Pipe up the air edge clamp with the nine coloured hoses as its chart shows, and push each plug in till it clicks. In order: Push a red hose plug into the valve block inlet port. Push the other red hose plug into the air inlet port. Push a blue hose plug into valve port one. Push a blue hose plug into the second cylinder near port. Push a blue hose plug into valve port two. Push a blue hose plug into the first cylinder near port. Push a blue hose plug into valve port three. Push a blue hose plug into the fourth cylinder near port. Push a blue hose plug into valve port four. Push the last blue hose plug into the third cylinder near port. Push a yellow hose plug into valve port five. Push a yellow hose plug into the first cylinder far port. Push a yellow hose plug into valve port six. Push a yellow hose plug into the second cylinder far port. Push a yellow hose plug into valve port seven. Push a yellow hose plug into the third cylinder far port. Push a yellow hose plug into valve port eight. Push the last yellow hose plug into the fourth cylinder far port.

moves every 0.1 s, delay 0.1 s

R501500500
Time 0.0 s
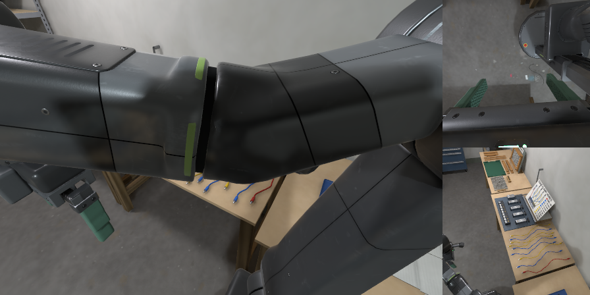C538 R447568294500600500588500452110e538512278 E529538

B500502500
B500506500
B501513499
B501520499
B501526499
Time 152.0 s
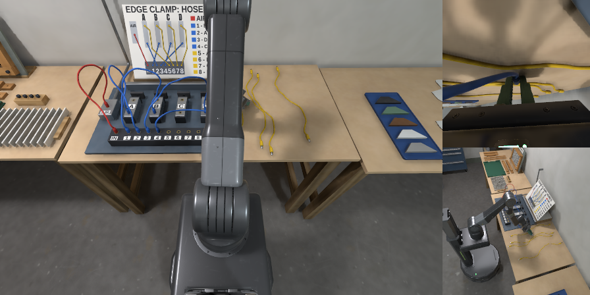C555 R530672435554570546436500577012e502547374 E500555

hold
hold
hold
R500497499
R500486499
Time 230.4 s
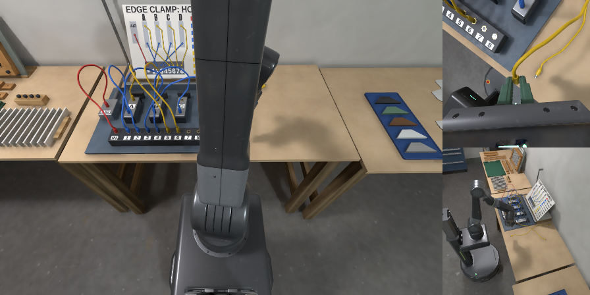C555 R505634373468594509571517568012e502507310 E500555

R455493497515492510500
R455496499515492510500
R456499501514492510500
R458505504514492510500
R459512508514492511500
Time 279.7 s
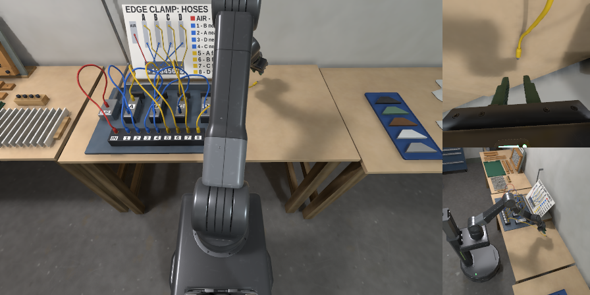C555 R544653468536577553418499558026e508546372 E500555

R503511507506500495500
R503516505505500496500
R501520502503500497500
R500518500
R500511500501500500500
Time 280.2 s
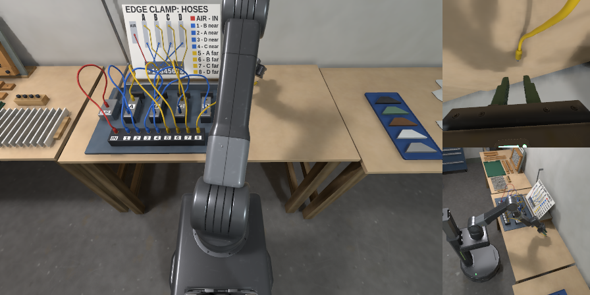C555 R545662470541571557418501558026e513553376 E500555

hold
hold
hold
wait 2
R500498499
hold
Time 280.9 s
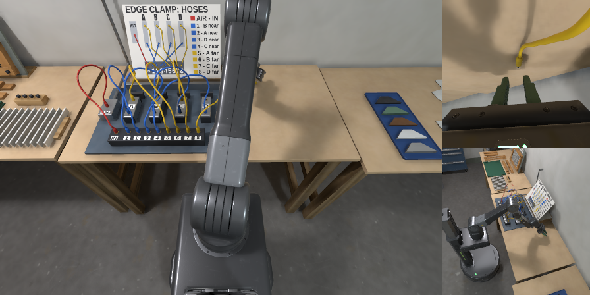C555 R546663471541571558418500558026e514554377 E500555

hold
hold
R497502499500503500500
R495506500500507500500
R493513500500508500500
R495517499500507500500
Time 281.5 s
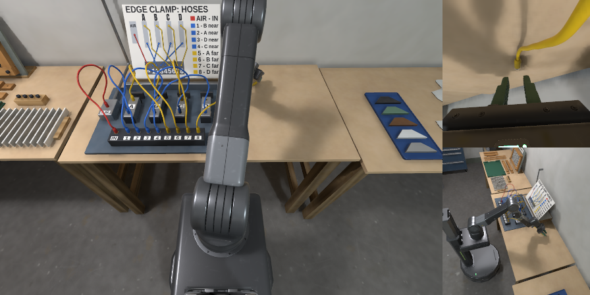C555 R544666471545571554423500564026e511556379 E500555

R497517499500504500500
R499514499
R500508499
R500503499
hold
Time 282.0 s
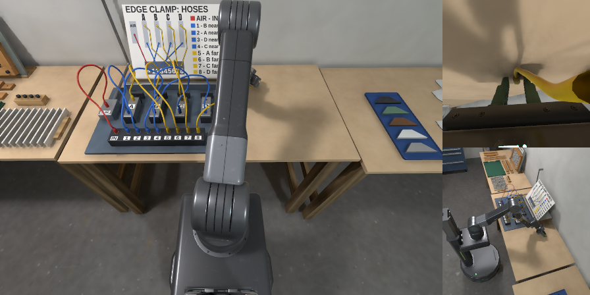C555 R543672471547571552425500567026e510561382 E500555

hold
R500499499500500500474
hold
hold
hold
hold
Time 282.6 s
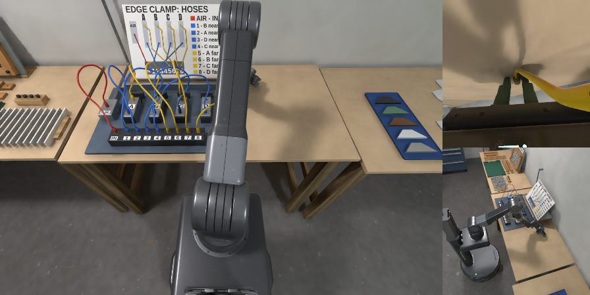C555 R543672471547571552425500567012e510561382 E500555

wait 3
R500485499
R500472499
R500468497497501503500
R500472494494501505500
R498475493493500506500
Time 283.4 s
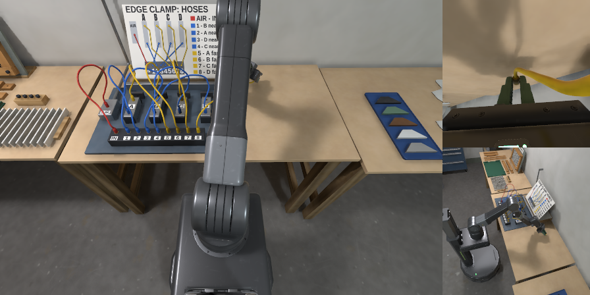C555 R544662470545574550426499567012e507553377 E500555

R498477492492500507500
R499476492491501508500
R499472490489501509500
R498464486488501511500
R497457482486501513500
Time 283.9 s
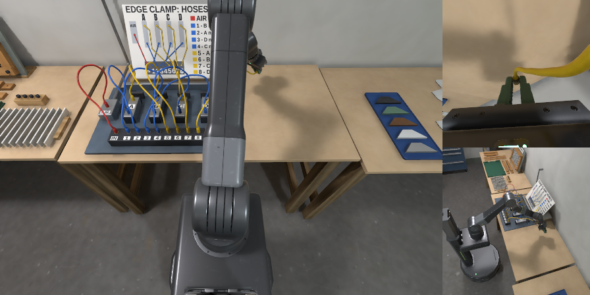C555 R543646465532588535426499568012e505544370 E500555

R497450480486501514500
R497447478486501514500
R495446476487501512500
R492448475488502511500
R485450474489502509500
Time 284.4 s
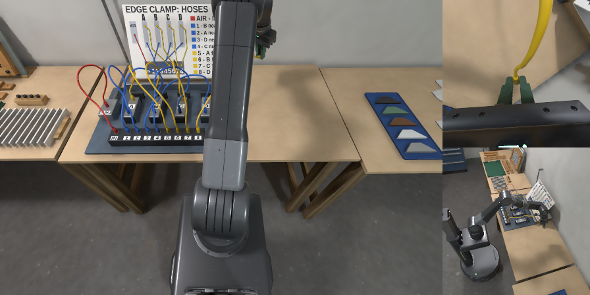C555 R540620454510599513428498569012e508535362 E500555

R477453473490502509500
R466461473491502508500
R458470474491502508500
R449481477490503510500
R445491480489503511500
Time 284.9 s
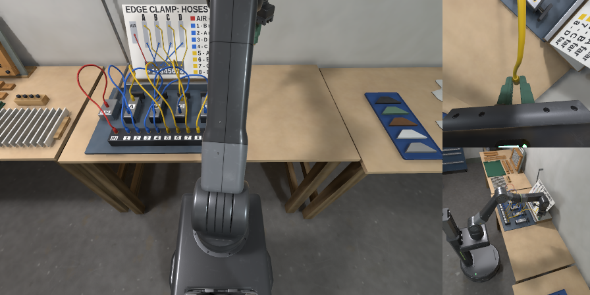C555 R524602442496600498430498571012e503528354 E500555

R447500483487502513500
R451507484486502514500
R457514487486502514500
R463520488486502514500
R469529490486502515500
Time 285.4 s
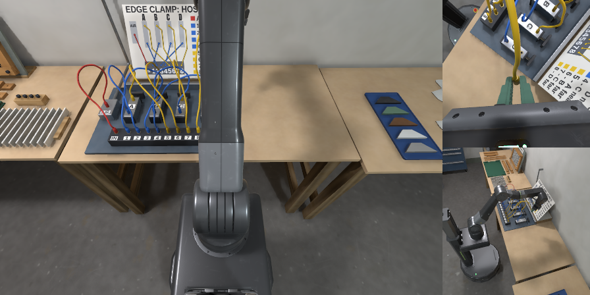C555 R496606434470592474432498574012e499532359 E500555

R473538491486502515500
R479546492487501513500
R484551493489501511500
R487553493490501510500
R489552493492501508500
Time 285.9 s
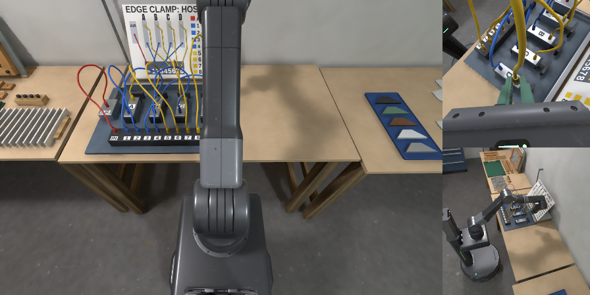C555 R485631430449574456434499575012e500546372 E500555

R492548493495501506500
R496543492497501503500
R499534493499500501500
R500524495
R500512497
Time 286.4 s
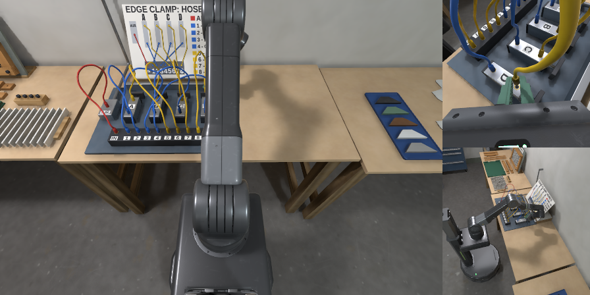C555 R482652427445568452434500576012e500557380 E500555

hold
hold
hold
R500503499
R500507500
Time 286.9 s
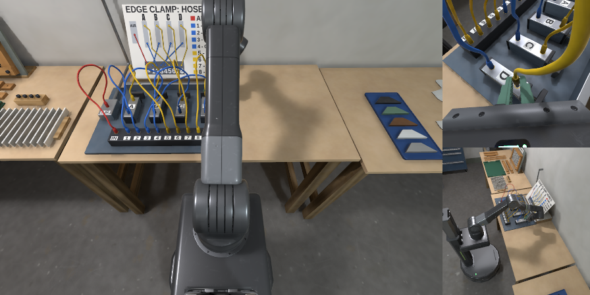C555 R482653427445569452434500576012e500557380 E500555

R500510500
R500509499
R500505499
hold
R500501499
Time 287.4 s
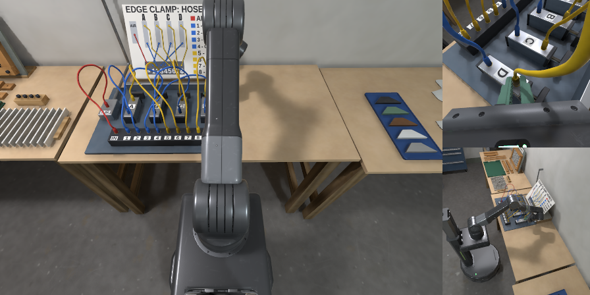C555 R482657427445568452434500576012e500559382 E500555

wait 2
R500503499
R500506499
R500508499
R500509499
R500509499
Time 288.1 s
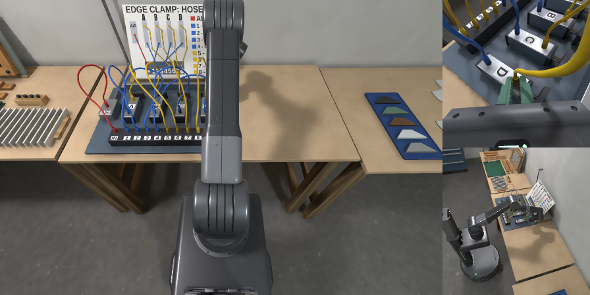C555 R482659428444568452434500575012e500561383 E500555

R500509499
hold
hold
R500503499
R500498499
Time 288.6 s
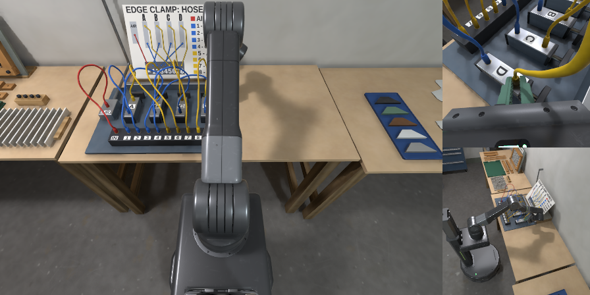C555 R482659428444567452434500575012e501562383 E500555

R500497499
hold
hold
R501498499500500500514
R501499499
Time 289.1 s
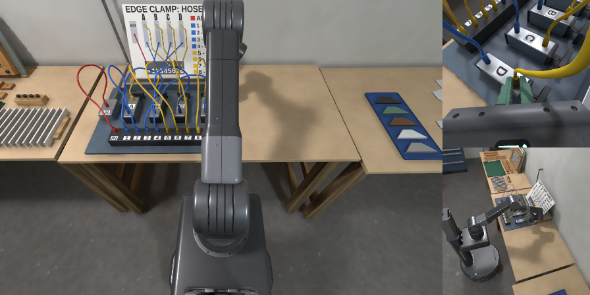C555 R482659427445569452434500576012e500560382 E500555

hold
hold
hold
hold
hold
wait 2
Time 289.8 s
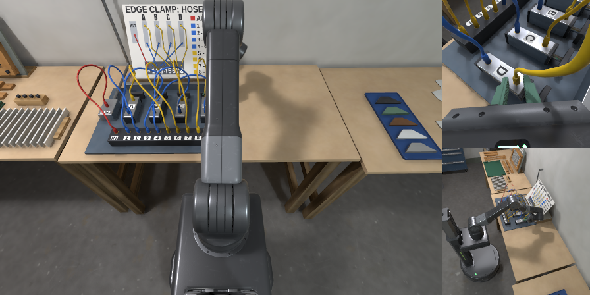C555 R483659427445569452434500576026e500561382 E500555

R506491505
R513482511
R519472515
R523466516501500499500
R530465510503500497500
R536468501505500495500
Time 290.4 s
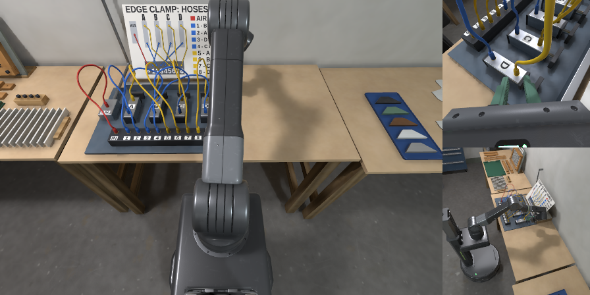C555 R494645434447571454434500576026e506558380 E500555

R540472494506500493500
R543476489507500492500
R544479486507500492500
R545479483507500492500
R545480483507500491500
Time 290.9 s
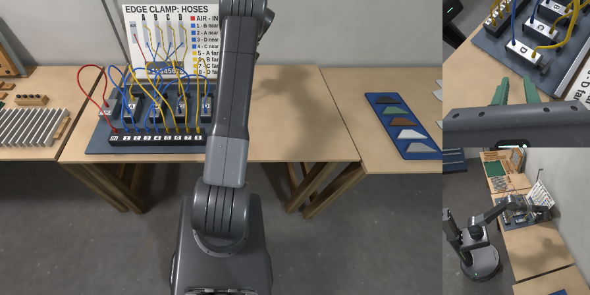C555 R517632429457582464435499576026e513544370 E500555

R544481483507500490500
R544482483507499491500
R543482483507499491500
R540483484507500492500
R534484486506500493500
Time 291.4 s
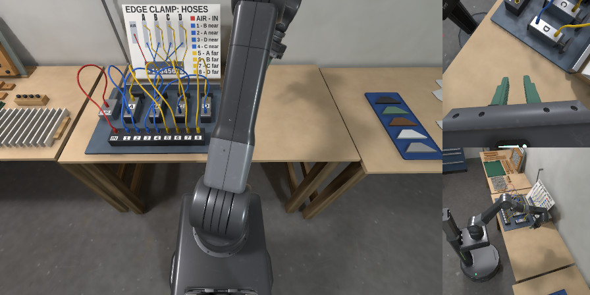C555 R538623421470592474434500576026e519533358 E500555

R527487488505500494500
R520491491503500495500
R511495495502500497500
hold
hold
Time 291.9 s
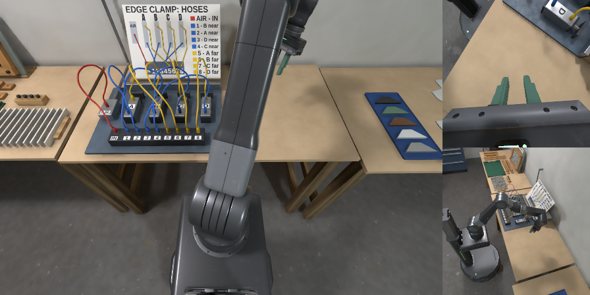C555 R549618417477595481435500576026e521529352 E500555

hold
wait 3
R498499499
hold
hold
hold
